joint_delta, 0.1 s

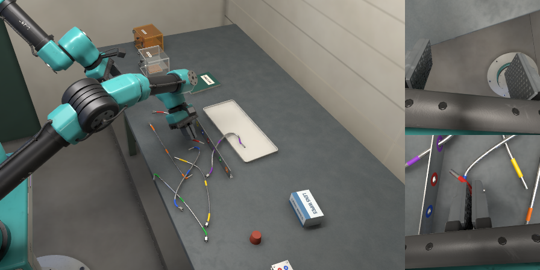R joints -25 63 60 122 -77 110, 725 22 57, 27 -55 -79, -90 -44 0, 4. L joints -14 7 138 -69 26 -134, 499 217 194, 48 0 -88, -36 -91 -20, 94. Camera 429 -876 953, 26 68 -69, 95 -32 4

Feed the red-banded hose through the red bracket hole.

R503511501497505512496 L500500500500500499500
